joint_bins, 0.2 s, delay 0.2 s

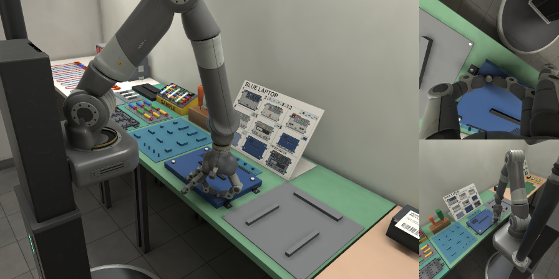R joints 35 32 7 133 -19 18 -141, 393 -179 30, 0 -1 -100, -53 85 -1, 12, tips 0 -19 158, 30 113 167, 0 16 160, -30 125 156. Torso joints 785. Base. Camera -224 -868 737, 56 68 -47, 79 -61 5

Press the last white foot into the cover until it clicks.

129 125 129 128 128 131 127 20 128 128 128 128 130 126 128 128 128 128 128 128 128 128 128 128
